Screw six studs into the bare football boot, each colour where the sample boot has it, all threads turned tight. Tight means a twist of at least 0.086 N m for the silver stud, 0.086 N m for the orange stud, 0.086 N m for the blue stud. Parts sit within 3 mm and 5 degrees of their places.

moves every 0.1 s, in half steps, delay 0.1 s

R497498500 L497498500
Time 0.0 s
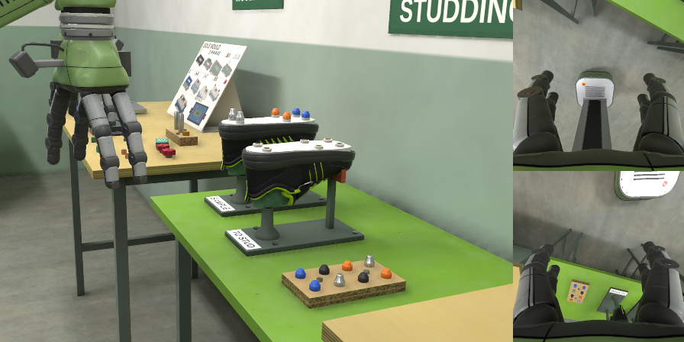C515 R452545426500600500431500572126t518426647i518574647m482574647r482426647e380510413 L421545519500600500569500428126t518574647i518426647m482426647r482574647e348498497

Rt500506500i500494500m500494500r500506500 L490498507500490500500
Rt500512500i500489500m500489500r500511500 L479496518500474500500
Rt500511500i500489500m500489500r500511500 L457492537500446500500
Rt500509499i500489499m500489499r500511499 L435486556500416500500
Rt500506500i500489500m500489500r500511500 L413486574500396500500
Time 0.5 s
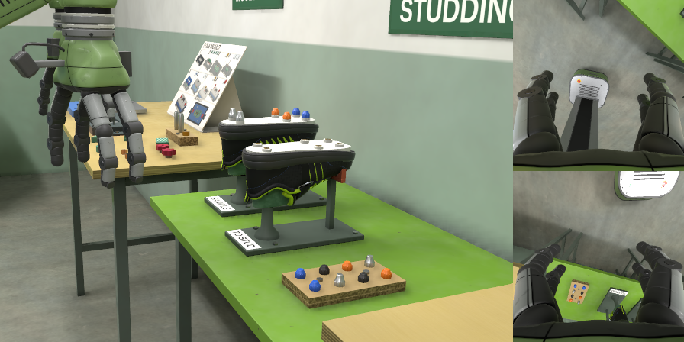C515 R452545425500600500431500572106t518439647i518561647m482561647r482439647e380510413 L413544526500600500590500456126t518574647i518426647m482426647r482574647e343500499

Rt500505500i500489500m500489500r500511500 L398484587500386500500e440512522
Rt500506500i500488500m500488500r500512500 L388486591500384500500e438506522
Rt500507500i500489500m500489500r500511500 L382488591500382500500e442508521
Rt500508500i500489500m500489500r500511500 L384494587500382503500e448510518
Rt500508500i500488500m500488500r500512500 L386496584500382503500
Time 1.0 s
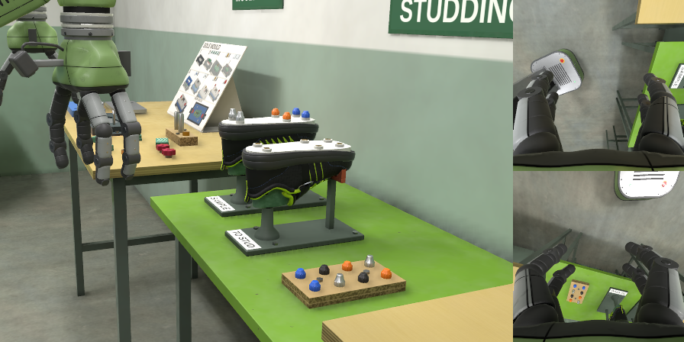C515 R451545426500600500431500572079t518449647i518544647m482544647r482456647e381510413 L386541548501600500584499554126t518574647i518426647m482426647r482574647e327504504

Rt500508500i500488500m500488500r500512500 L391498583500382503500
Rt500509500i500488500m500488500r500512500 L392498581500382503500
Rt500509500i500488500m500488500r500512500 L396500580499382501500
Rt500510500i500488500m500488500r500512500 L399500577501382501500
Rt500512500i500489500m500489500r500511500 L412500570501384501500
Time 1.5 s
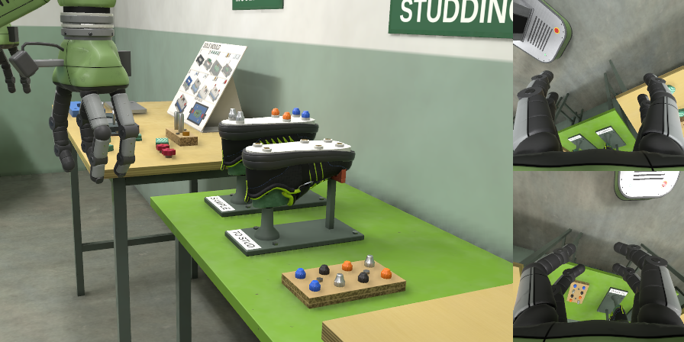C515 R451545426500600500431500572048t518463647i518527647m482527647r482473647e381510413 L359541569501600500495500600126t518574647i518426647m482426647r482574647e318506510

Rt500512500i500494500m500494500r500506500 L428498558501390501500
Rt500512500i500496500m500496500r500504500 L446500542500410503500
Rt500504499i500493498m500493498r500507498 L464498530501436501500
Rt500514495i500477491m500477491r500523491 L482498515500466500500
Rt500504500i500501500m500501500r500499500 L493498504500486500500
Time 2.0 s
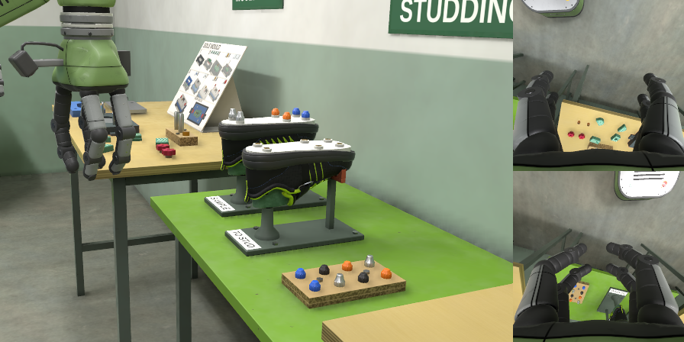C515 R451545426500600500431500572020t518478645i518513645m482513645r482487645e381510413 L347541579500600500432500573126t518574647i518426647m482426647r482574647e315506515

Rt500509498i500491497m500491497r500509497
Rt500498502i500512504m500512504r500488504
hold
hold
Rt500498501
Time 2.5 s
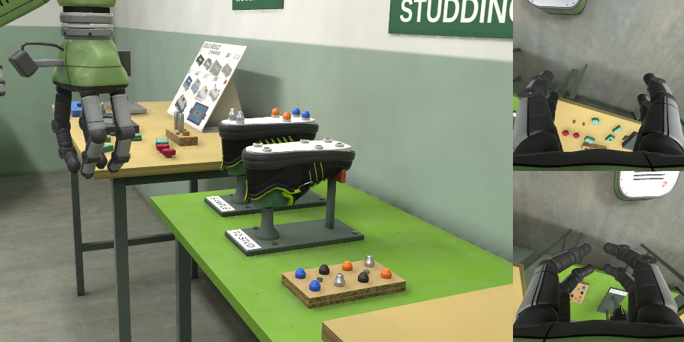C515 R451545426500600500431500572020t518481646i518518646m482518646r482482646e381510413 L347541579500600500431500572126t518574647i518426647m482426647r482574647e315506515

R497498497 L497498497
hold
hold
hold
B501500500
B506497500
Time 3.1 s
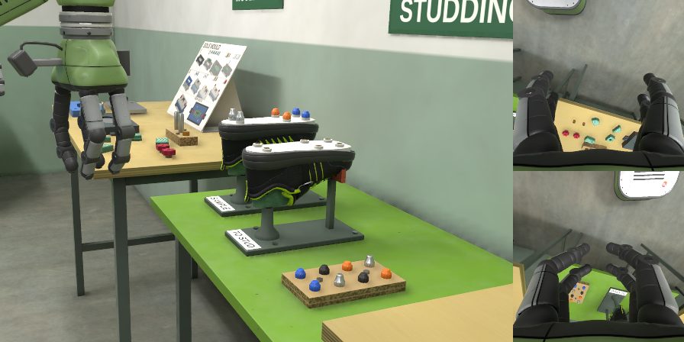C515 R451545425500600500431500572023t518480647i518519646m482519646r482481646e380510413 L346541579500600500431500572126t518574647i518426647m482426647r482574647e315506515

B516492500
B528487500
B538482500
B546479500
B552476500
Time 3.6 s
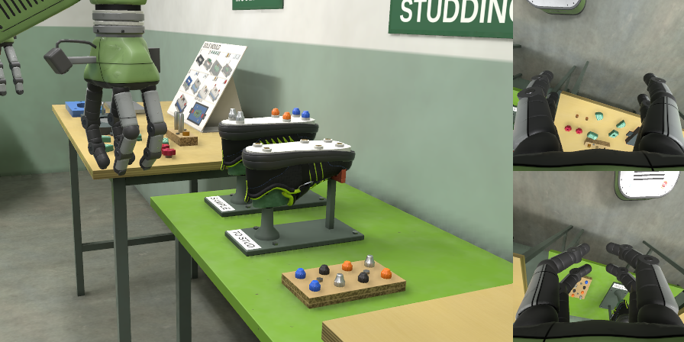C515 R466545430500600500431500572023t518480647i518519646m482519646r482481646e396510418 L361541584500600500431500572126t518574647i518426647m482426647r482574647e331506520

B555474500
B556474500
B553475500
B549477500
B542480500
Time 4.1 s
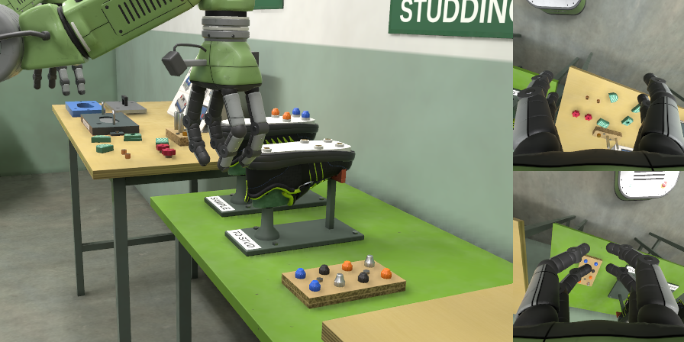C515 R496545440500600500431500572023t518480647i518519646m482519646r482481646e425510428 L391541594500600500431500572126t518574647i518426647m482426647r482574647e360506529

B534484500
B524489500
B513494500
hold
hold
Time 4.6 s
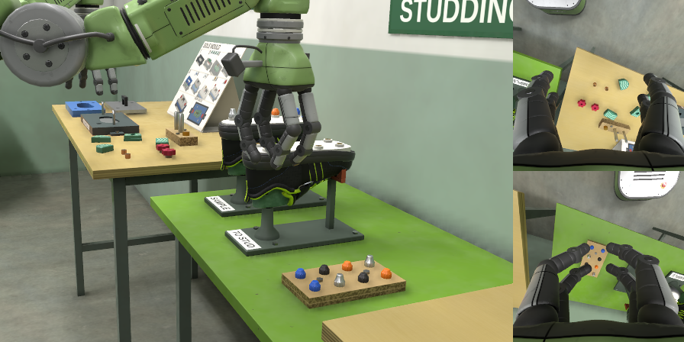C515 R508546444499600500431500573023t518480647i518519646m482519646r482481646e436510431 L403541598499600500431500572126t518574647i518426647m482426647r482574647e371506533

hold
hold
hold
hold
hold
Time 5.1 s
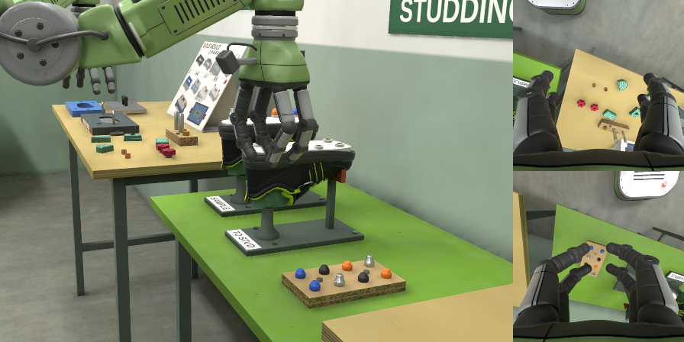C515 R507545444500600500431500572023t518480647i518519646m482519646r482481646e436510431 L402541598500600500431500572126t518574647i518426647m482426647r482574647e371506533

hold
hold
hold
R511500500500494500500
R528508503500486500500
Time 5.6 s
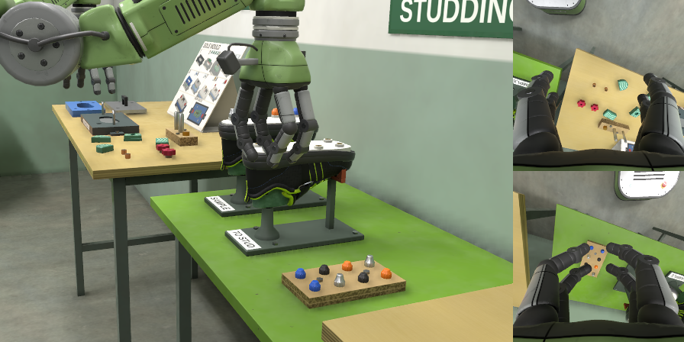C515 R507545444500600500430500572023t518480647i518519646m482519646r482481646e437510432 L402541598500600500431500572126t518574647i518426647m482426647r482574647e371506533

R547528504500474500500
R555550505500464500500
R549576502500458500500e537534506
R540596500501454499500
R527608499501454496500
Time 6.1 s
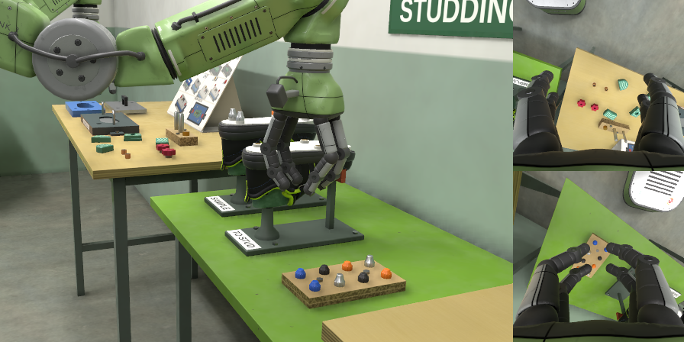C515 R520560445498600500412499547023t518480647i518519646m482519646r482481646e447516433 L402541598500600500431500572126t518574647i518426647m482426647r482574647e371506533

R518608499501454496500
R511602500500454497500
R507590499500458497500
R504566499501468499500
R501544499501480499500
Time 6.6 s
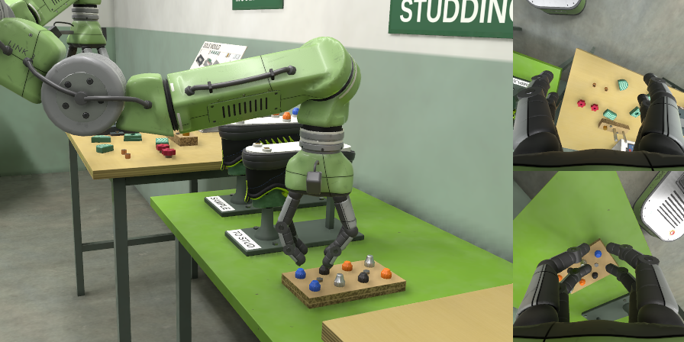C515 R523584445499600500401499512023t518480647i518519646m482519646r482481646e448526433 L402541598500600500431500572126t518574647i518426647m482426647r482574647e371506533

R499520499500490497500
R497506500
hold
hold
hold
R499504499
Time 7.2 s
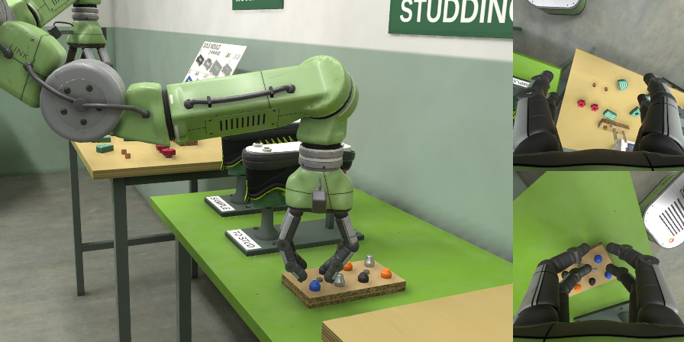C515 R523587445500600500400500507023t518480647i518519646m482519646r482481646e447527433 L402541598500600500431500572126t518574647i518426647m482426647r482574647e371506533

R499508499
R500512500
R500514500
R500518500
R500518500
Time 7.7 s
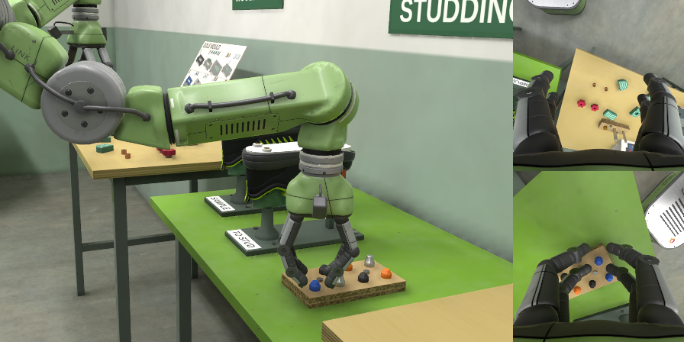C515 R524590445500600500400500507023t518480647i518519646m482519646r482481646e447528433 L402541598500600500431500572126t518574647i518426647m482426647r482574647e371506533

R500518500
R500518500
R500514500
R497510500
hold
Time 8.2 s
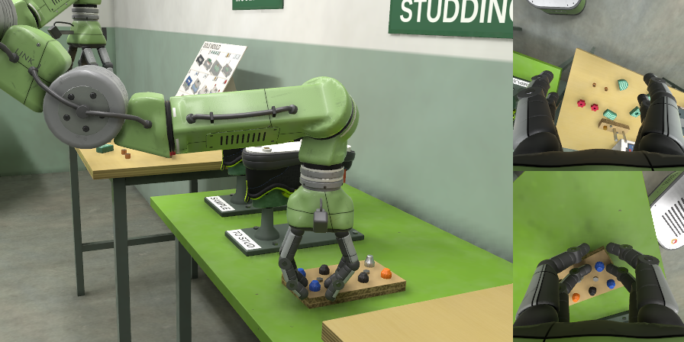C515 R524594446500600500400500507023t518480647i518519646m482520646r482481646e448529433 L402541598500600500431500572126t518574647i518426647m482426647r482574647e371506533

hold
hold
R497502500
R496498499m500501501
hold
hold
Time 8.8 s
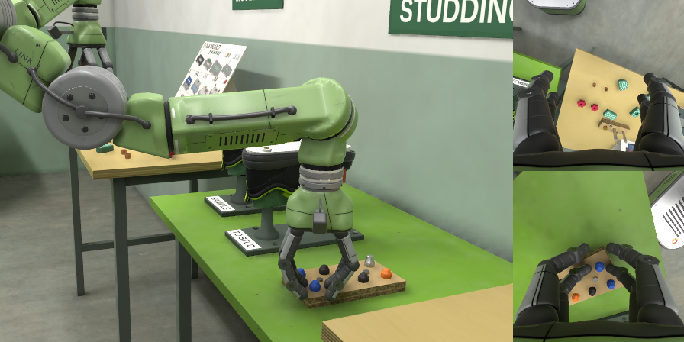C515 R524594446500600500400500507023t518480647i518519646m482519646r482480646e447529433 L402541598500600500431500572126t518574647i518426647m482426647r482574647e371506533

hold
Rt500505500i500496500m500495500r500505500
hold
Rt500505500i500496500m500495500r500505500
Rt500505500i500495500m500495500r500505500
Rt500505500m500495500r500505500
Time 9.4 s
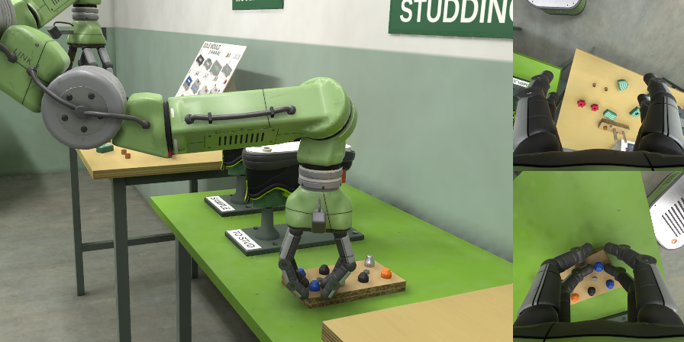C515 R524594446500600500400500507014t518486647i518515646m482515647r482485647e447529433 L402541598500600500431500572126t518574647i518426647m482426647r482574647e371506533

Rt500505500i500495500m500499500r500501500
Rt500505500i500495500r500500499
Rt500505500i500495500
Rt500505500i500495500
Ri500495500
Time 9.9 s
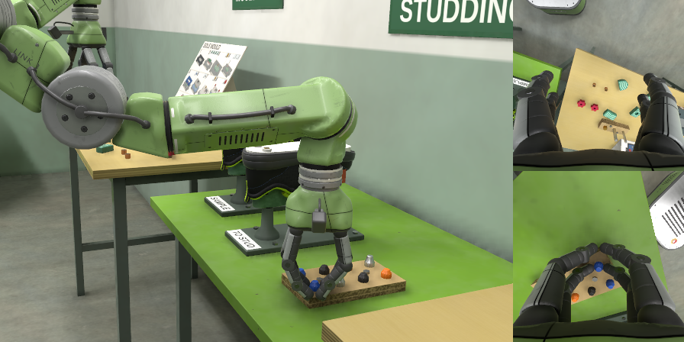C515 R524594446500600500400500507000t518493647i518509647m482515647r482485647e447529433 L402541598500600500431500572126t518574647i518426647m482426647r482574647e371506533

R497494500t500502499i500497498m500494498r500504499
R499480499t500502498i500496497m500493497r500506498
R500458500500498500500m500494498
R500434500500494500500
R501414501500482500500
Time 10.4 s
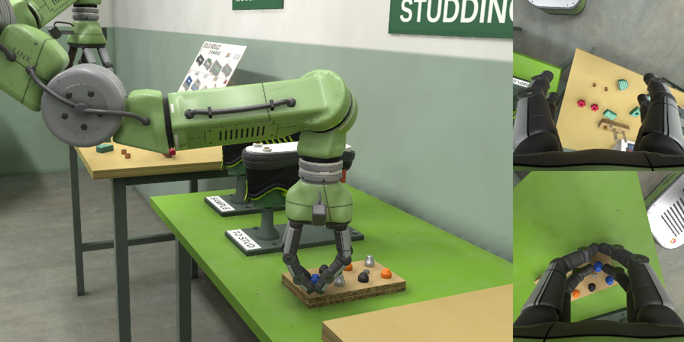C515 R524589446500600500400500507000t518494646i518507646m482513646r482485646e447527433 L402541598500600500431500572126t518574647i518426647m482426647r482574647e371506533

R506398506500462500500
R511390514500442500500
R514390526501426501500
R518396541500420503500
R518404558499418501500
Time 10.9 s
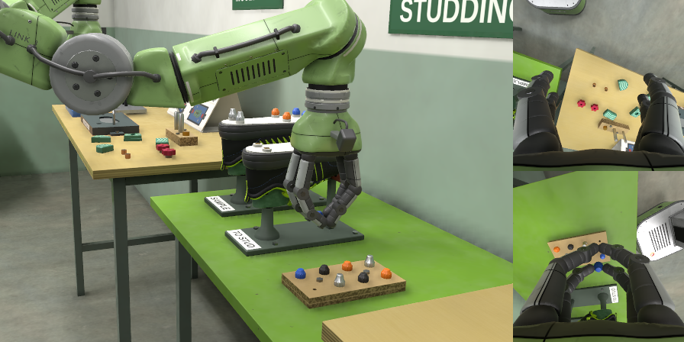C515 R526562450500600500407500462000t518494646i518507646m482513647r482485646e453513435 L402541598500600500431500572126t518574647i518426647m482426647r482574647e371506533

R519416576500416500500
R521430592500416500500
R522450605500416500500
R521466615500416500500
R519482619503416500500
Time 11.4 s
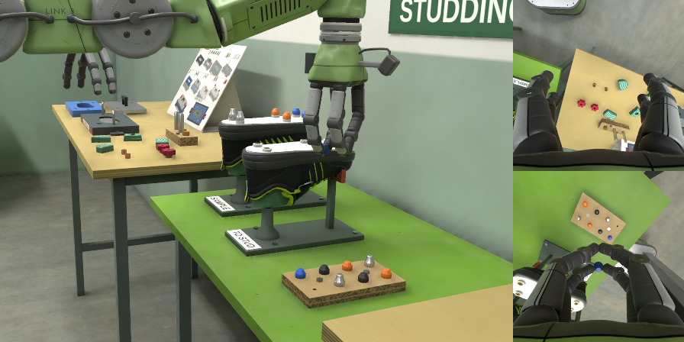C515 R532545472500600499457499410000t518494646i518507646m482513647r482485646e463499446 L402541598500600500431500572126t518574647i518426647m482426647r482574647e371506533

R518492620503418500500
R516498622503418500500
R513498622501416499500
R513500622503416497500
R511500622504418499500
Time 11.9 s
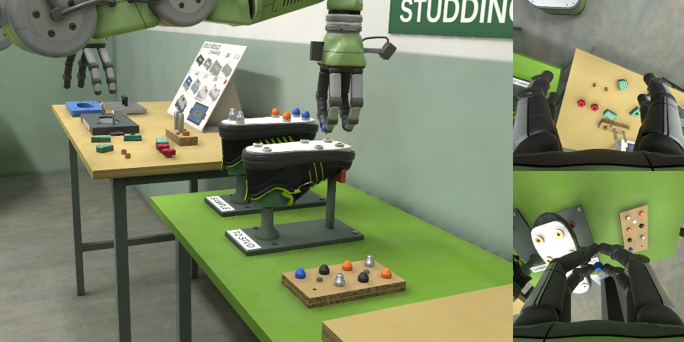C515 R536543504499600498530499405000t518494646i518507646m482513647r482485646e474489464 L402541598500600500431500572126t518574647i518426647m482426647r482574647e371506533

R509502615504418499500
R505506602504422499500
R502512576503436497500
R501518544503456497500
R500518517501474499500
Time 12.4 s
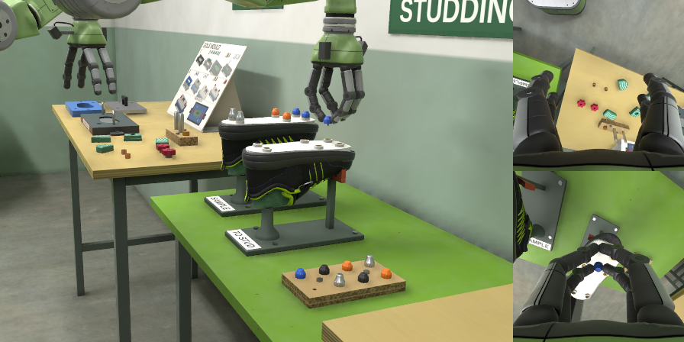C515 R538545530500600499582500442000t518494646i518507646m482513647r482485646e480480479 L402541598500600500431500572126t518574647i518426647m482426647r482574647e371506533

hold
R499502499503498500500
hold
hold
hold
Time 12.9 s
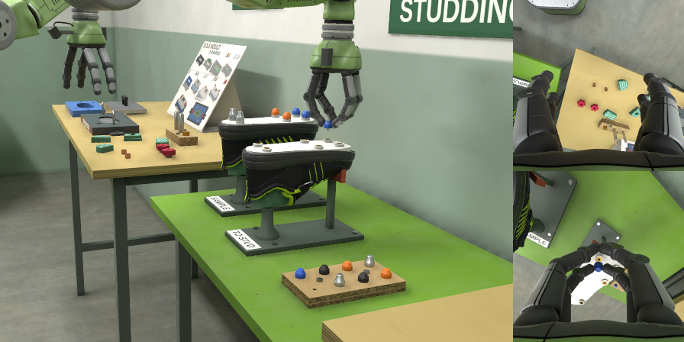C515 R538547531500600500586500448000t518494646i518507646m482513647r482485646e480480479 L402541598500600500431500572126t518574647i518426647m482426647r482574647e371506533

R500502497
R499504496e501510501
R499508496e501516501
R499512496
R499514496
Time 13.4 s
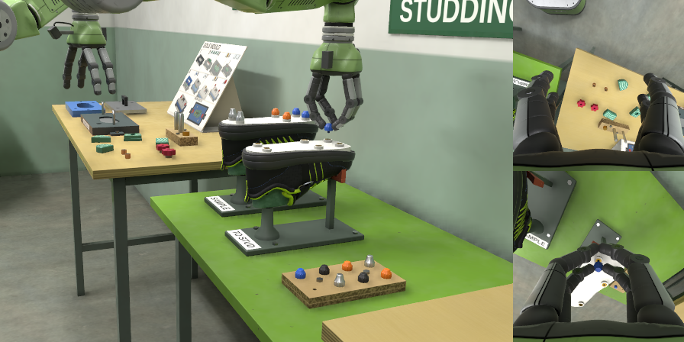C515 R538549531500600500586500448000t518494646i518507646m482513647r482485646e480483479 L402541598500600500431500572126t518574647i518426647m482426647r482574647e371506533

R499514496
R497512497
R497506497
R497502497
hold
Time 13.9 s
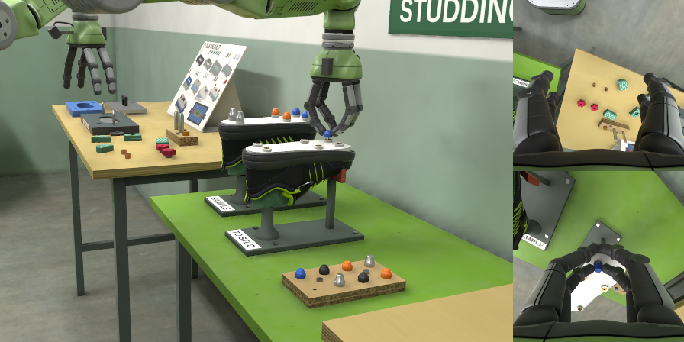C515 R538551531500600500586500448000t518494646i518507646m482512646r482486646e480484479 L402541598500600500431500572126t518574647i518426647m482426647r482574647e371506533

hold
R500502494500522500500
R503502492500550500500
R504502487500582500500
R504502484500606500500
R502502482500618500500
